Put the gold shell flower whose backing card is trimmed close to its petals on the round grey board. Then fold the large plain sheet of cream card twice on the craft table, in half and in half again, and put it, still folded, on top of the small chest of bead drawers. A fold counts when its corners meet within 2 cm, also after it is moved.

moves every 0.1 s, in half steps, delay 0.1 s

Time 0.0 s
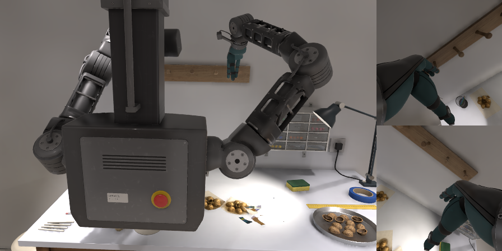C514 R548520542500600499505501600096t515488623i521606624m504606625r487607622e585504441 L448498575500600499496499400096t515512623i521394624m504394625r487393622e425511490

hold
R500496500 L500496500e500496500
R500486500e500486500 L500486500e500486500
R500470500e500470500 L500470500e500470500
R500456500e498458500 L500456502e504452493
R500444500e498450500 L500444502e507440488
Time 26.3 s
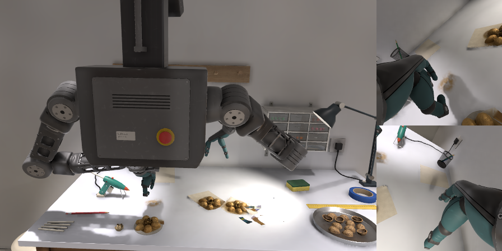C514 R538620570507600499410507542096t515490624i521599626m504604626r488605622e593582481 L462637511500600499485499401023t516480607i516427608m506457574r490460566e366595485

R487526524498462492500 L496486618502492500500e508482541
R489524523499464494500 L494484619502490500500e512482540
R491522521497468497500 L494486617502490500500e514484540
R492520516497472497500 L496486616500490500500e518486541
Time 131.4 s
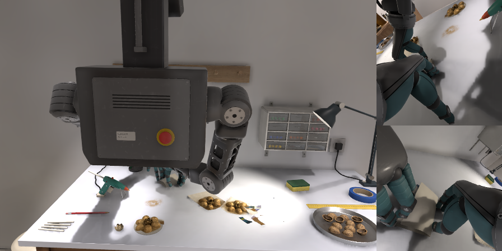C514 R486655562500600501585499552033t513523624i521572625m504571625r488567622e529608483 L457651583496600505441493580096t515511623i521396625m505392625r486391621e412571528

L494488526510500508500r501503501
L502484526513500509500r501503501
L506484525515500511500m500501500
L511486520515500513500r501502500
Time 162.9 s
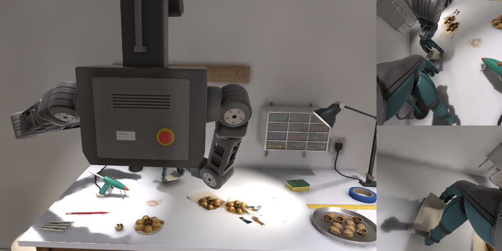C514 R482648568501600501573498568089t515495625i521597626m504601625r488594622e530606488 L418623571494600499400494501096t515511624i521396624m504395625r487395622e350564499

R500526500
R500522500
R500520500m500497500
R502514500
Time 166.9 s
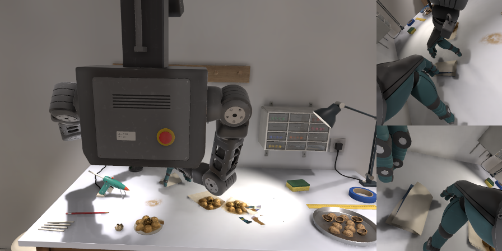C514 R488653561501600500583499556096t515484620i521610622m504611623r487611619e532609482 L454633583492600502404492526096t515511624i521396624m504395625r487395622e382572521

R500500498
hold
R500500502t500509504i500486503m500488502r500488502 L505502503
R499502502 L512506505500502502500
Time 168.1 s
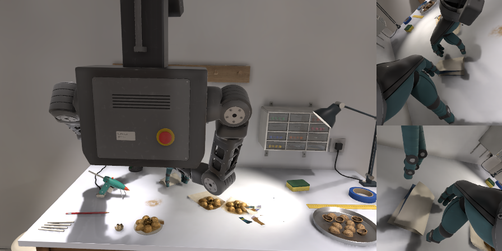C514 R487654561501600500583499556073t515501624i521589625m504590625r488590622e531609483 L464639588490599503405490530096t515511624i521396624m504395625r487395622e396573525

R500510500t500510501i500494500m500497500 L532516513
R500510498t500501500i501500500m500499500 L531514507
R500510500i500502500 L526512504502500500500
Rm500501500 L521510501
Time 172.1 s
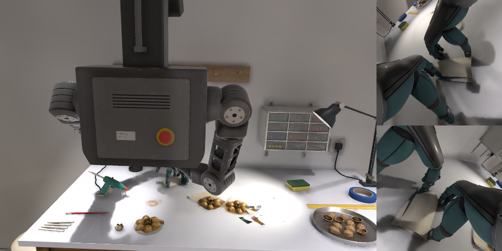C514 R487655562501600500583499556070t515504625i521589625m504590625r488590622e531609482 L475651584489599505406488531095t515511624i521406627m504395625r487395622e407576525

Ri502500501 L487498514
L483496516i501498500
Rt501502500 L484492518
Rt501501500i499500500r500496500 L486488518i500501500
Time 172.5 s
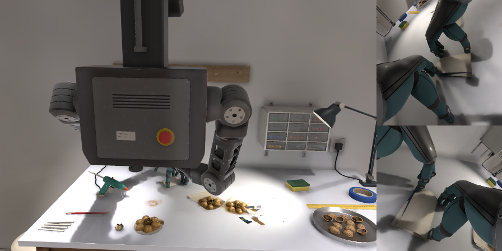C514 R487655562501600500583499556070t515505625i523589626m503590625r488590622e531609482 L473650587489599504406488531096t515511623i522402626m504395625r487395622e408575525

Rt500505500i498497500m501498500r500495500 L487482515i499496499
Rt501510500i498494500m501496500r500495500 L490478511i499494499
Rt501513500i499493500 L493476506i499493499
Rt500507500i500497500r500498500 L499480502
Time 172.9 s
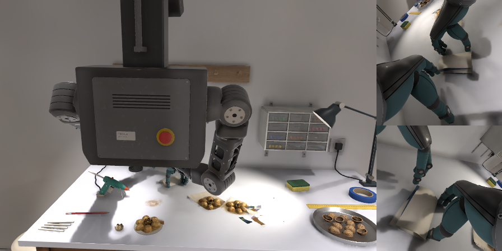C514 R487655562500600500583499556065t515507625i521586626m504588625r488585622e531609482 L470647590489599504406488531096t515511623i521398625m504395625r487395622e408574526

Ri500498500m500497500r500496500
Rm500497500r500495500
R501508498t500501500
Rm500498500r500497500
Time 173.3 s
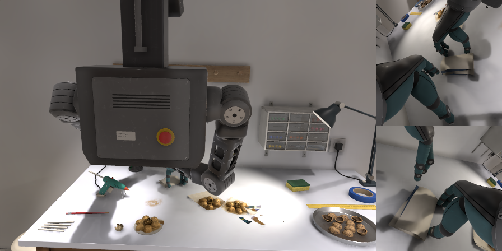C514 R487655562500600500583500556058t515511625i521583626m504585625r488581622e531609482 L470645590489599504406488531096t515511623i521398625m504395625r487395622e407573527

Rt500501500r500498500 L500502498
L497508497
Rm500499500r500499500 L492516494
L493520496
L495518497
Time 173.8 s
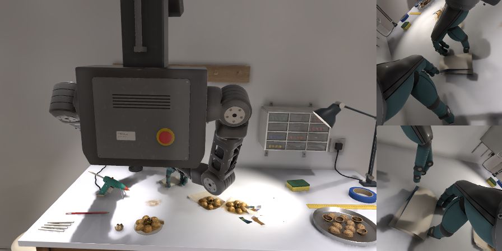C514 R487655562500600500583499556058t515510625i521583626m504584625r488578622e531609482 L470646590489599504406488531096t515511623i521398625m504395625r487395622e407573526

Rr500499500 L500516500
L500516500
Rm500499500 L501514498
L503510497
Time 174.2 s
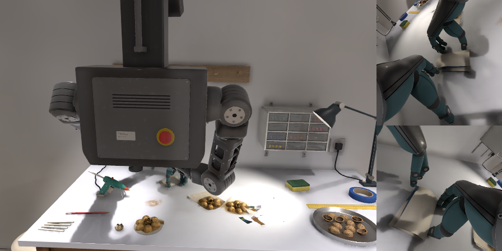C514 R487655562500600500583499556058t515510625i521583626m504583625r488578622e531609482 L469650590489599504406488531096t515511623i521398625m504395625r487395622e409575526

L503508495
L505506495
L504504491i500497499
L506500490
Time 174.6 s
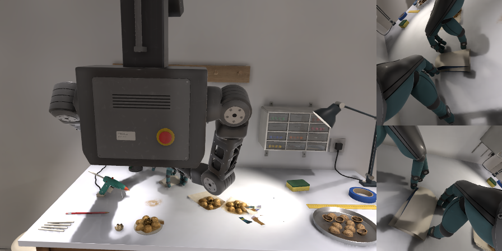C514 R487655562500600500583499556057t515510625i521583626m504583625r488578622e531609482 L470651589489599504406488531096t515511623i521398626m504395625r487395622e409575525

L507500488i501496499
L511500487i501496499
L511502487
L509500487
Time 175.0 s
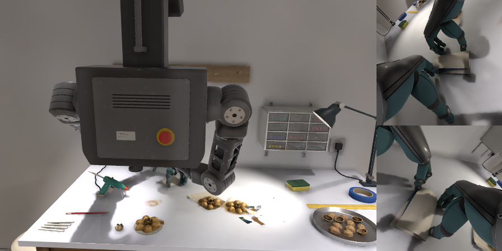C514 R487655562500600500583499556057t515511625i521583626m504582625r488578622e531609482 L471651587489599504406488531096t515511623i521396625m504395625r487395622e408576525

L506500490
hold
hold
Li501496499
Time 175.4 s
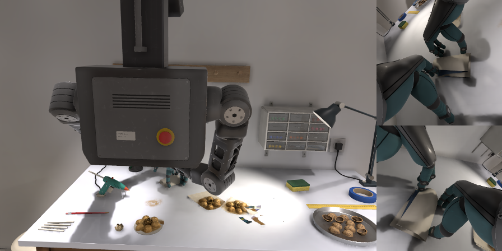C514 R487655562500600500583499556057t515511625i520583626m504582625r488578622e531609482 L472651586489599504406488531096t515511623i521397625m504395625r487395622e407577524

hold
L498502500
L493500506
L489498513i501496499
L488498517
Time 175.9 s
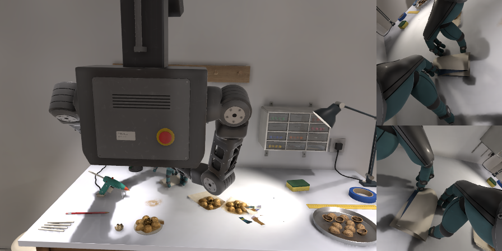C514 R487655562500600500583499556057t515511625i520583626m504582625r488578622e531609482 L472651587489599504406488531096t515511623i521395624m504395625r487395622e407576525

L486498518
L484496518i500499500
L483494516i500501500
L489494513i499502501
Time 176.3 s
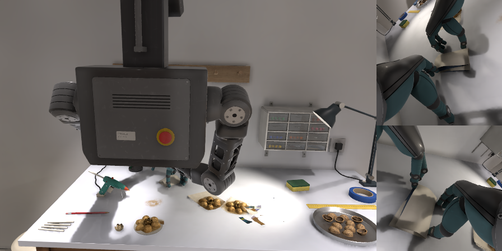C514 R487655562500600501583499556057t515511625i521583626m504582625r488578622e531609482 L469650590489599504406488531096t515511623i522393624m504395625r487395622e409575526

L497496505
L503498497
Rt500495500i500506500m500507500r500512500 L506500490
L505502488
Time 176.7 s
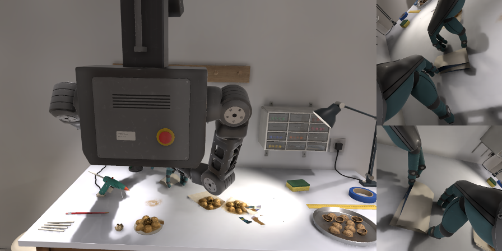C514 R487655562500600500583499556058t515510625i521583626m504583625r488580622e531609482 L468650591489599504406488531096t515511623i521396625m504395625r487395622e409574526

L506502490
L506506492
L504508493
L502510493
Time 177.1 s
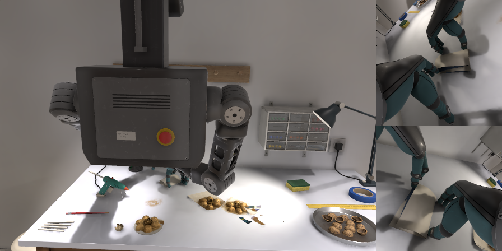C514 R487655562500600500583500556065t515509625i521589626m504589625r488589622e531609482 L470650590489599504406488531096t515511623i521396625m504395625r487395622e409575526

L502506493
Rt500503500i500493500m500493500r500488500 L504504493
L506502490
L506502490
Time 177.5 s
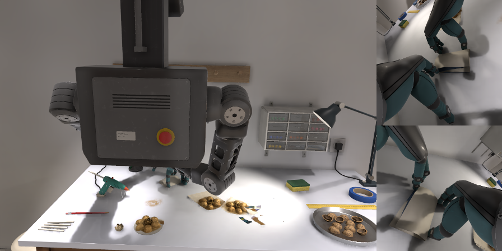C514 R487655562500600500583499556064t515508624i520586626m504586625r488584622e531609482 L470651588489599504406488531096t515511623i521396625m504395625r487395622e409576525

L504500493
L503500495i501500500
hold
hold
hold
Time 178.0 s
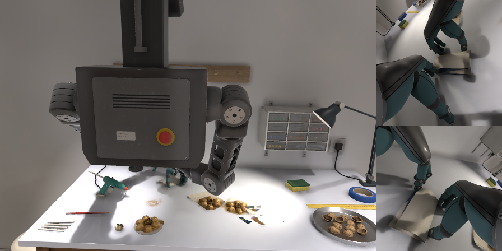C514 R487655562500600501583499556060t515508624i520584626m504582625r488578622e531609482 L471651587489599504406488531096t515511623i521397625m504395625r487395622e408576525

L497498505i500498499
R501506496 L490496511
R501500496 L487492515
R501490496 L485490516
R499480496496494499500 L487484515
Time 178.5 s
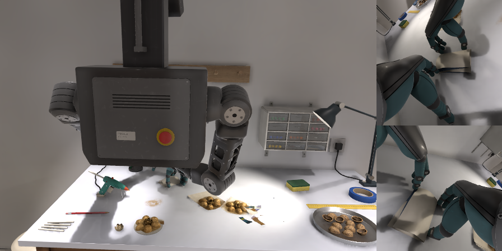C514 R487655562500600500583499556058t515509624i521583626m504582625r488578622e531609482 L470651589489599504406488531096t515511623i521396624m504395625r487395622e409575525

R498470499492486500500t500495500i500506500m500507500r500511500 L489480515
R495472503487478499500t500494500i500507500r500512500 L492476510e492484508
R493478506485476498500 L495478505e489486507
R490486509484476496500 L497484503
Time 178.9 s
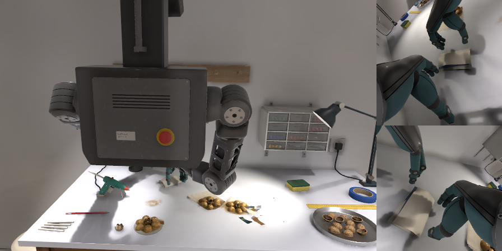C514 R487651561501600495578502563065t515507625i521587626m504587625r488586622e532608483 L468647592489599504406488531096t515511623i521395624m504395625r487395622e408573527

R488492511484480496500m500501500
R490502511489484497500
R494510510495490497500
R497518505
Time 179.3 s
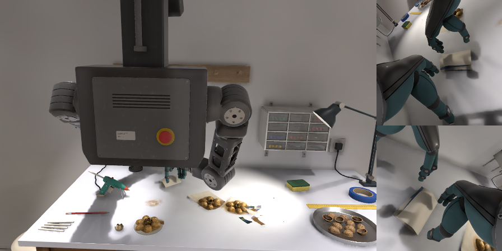C514 R485649563505599486568507573069t515504625i521589626m504589625r488589622e531606488 L467645592489599504406488531096t515511623i521395624m504395625r487395622e407572527

R499520502500498500500
R498520500
R498520500e504500501
R500520500
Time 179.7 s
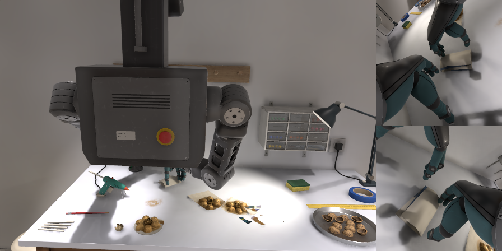C514 R485652563506599486566507574070t515504625i521589626m504589625r488589622e531606488 L467645592489599504406488531096t515511623i521395624m504395625r487395622e407572527

R502516500
R501512498i501501499
hold
hold
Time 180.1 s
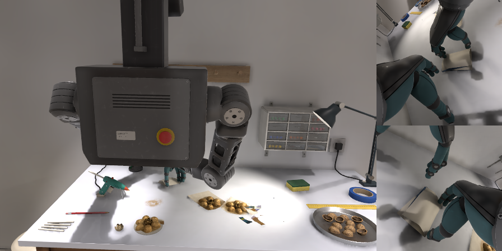C514 R484654564506599487567506574069t515504625i520588625m504589625r488589622e531606488 L467645592489599504406488531096t515511623i521395624m504395625r487395622e407572527

hold
R501500498
R501492498i502502501
R501484498
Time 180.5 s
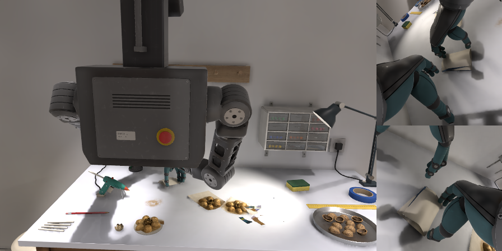C514 R484654563507599487567506574070t515504624i521589625m504589625r488589622e531606488 L467645592489599504406488531096t515511623i521395624m504395625r487395622e407572527

R502478500
R500474500 L500500500
R500470502i499499500
R500470500
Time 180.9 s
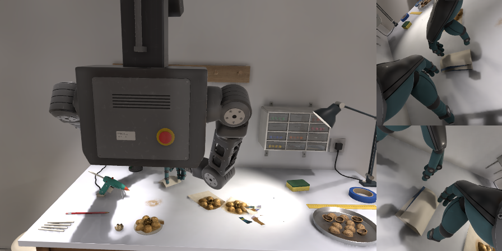C514 R485650563506599486567507574071t515504624i522591626m504589625r488589622e531606488 L467645592489599504406488531096t515511623i521395624m504395625r487395622e407572527

R500474500
R500486500
hold
R500500500i500499500
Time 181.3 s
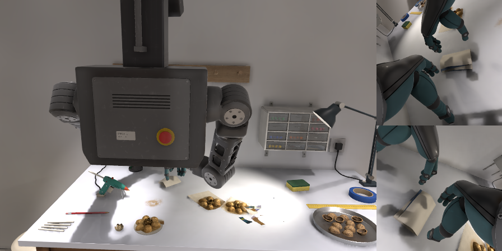C514 R485646563506599486567507574070t515504624i521590625m504589625r488589622e532605489 L467645592489599504406488531096t515511623i521395624m504395625r487395622e407572527

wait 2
R501502498502504501500 L495500495500504500500
R503504497506508501500 L489498488500508500500
R506508492509514502500 L483498482500512500500
R506510492511516503500 L480498476500514500500
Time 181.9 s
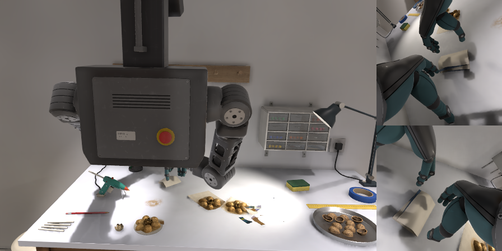C514 R485646563505599488569505572070t515504624i521589625m504589625r488589622e532606488 L466645591489599505407488535096t515511623i521395624m504395625r487395622e406572527

R508510492511518503500 L477500475500516500500
R508510492511518503500 L477500473498516500500
R506510492513520503500 L474502471498516500500
R506514492513518501500 L475504467500516500500
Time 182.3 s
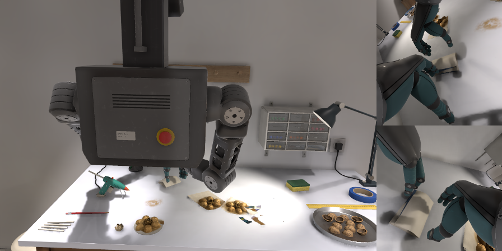C514 R486648562501600495577502563070t515504624i521589625m504589625r488589622e532607485 L461644586490599506411488544096t515511623i521395624m504395625r487395622e399574525

R505526495508512500500 L477508466500514500500
R503538495502506501500 L480508468500512500500
R502538500e501502498 L486508475498508500500
R500530502 L489506482498506500500
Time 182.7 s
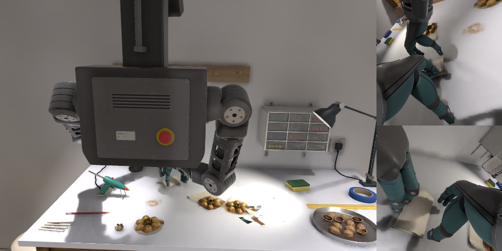C514 R487654561500600500582500557070t515504624i521589625m504589625r488589622e531609482 L457646579490599507416488552096t515511623i521395624m504395625r487395622e393575523

R499516502 L494504491
R500508500500500500500
R500508498
Rt502501500m500501501
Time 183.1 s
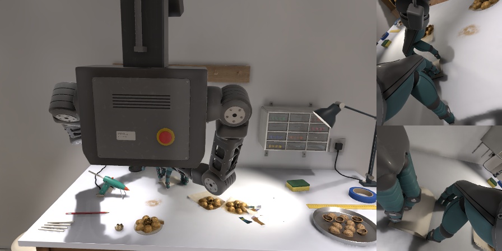C514 R487655561500600501582499557071t513503624i521589625m504589625r488589622e531609482 L456647578490599506417488554096t515511623i521395624m504395625r487395622e390576522

hold
Rt503502500 L500502500
L498508500
Rm500502501 L496512501
L496514501
Rt503502501 L498514500
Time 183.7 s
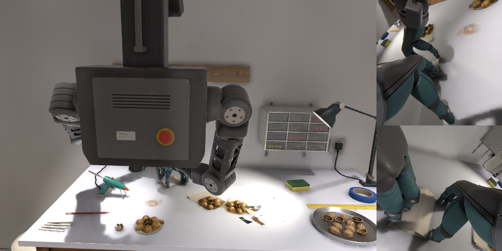C514 R487655561501600501582499557070t514504624i521589625m504589625r488589622e531609482 L456648578490599506417488554096t515511623i521395624m504395625r487395622e391577522

L502514500
L503512497
L503510495
Rm501502501 L504508493
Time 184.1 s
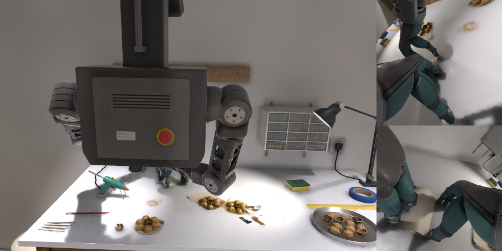C514 R487655561500600501582499557070t515504625i521589625m504589625r488589622e531609482 L456650578490599506417488554096t515511623i521395624m504395625r487395622e392577521

L506504490
L510502489i500500501
Rt503501500 L509500487e494498499
L511500487m500500501e494498499
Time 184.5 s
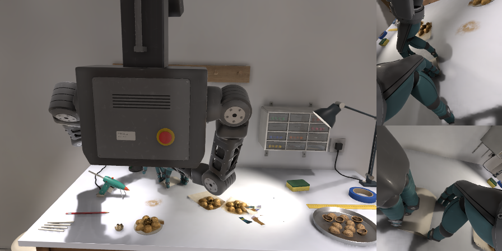C514 R487655561500600501582499557070t515504625i521589625m504589625r488589622e531609482 L457651576490599506417488554096t515511623i521397625m504396625r487395622e392578521

L511498487e494498499
Rm500502501 L511500485
Rt504502500 L511500485i501495498r500499499
L509500487i502494498m500498500r500498499
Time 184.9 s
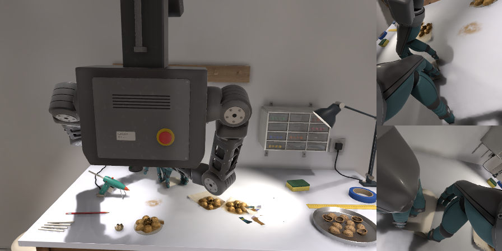C514 R487655561501600501582499557071t514504624i521589625m504590625r488589622e531609482 L459651575490599507416488554096t515511623i520400626m504397626r487397622e391578521

Li502493497m500497499
Rt505502500 Li502492497r501496499
Li502491497m500496499
Rm500501500 L503502495i502491497m500496499r501496499
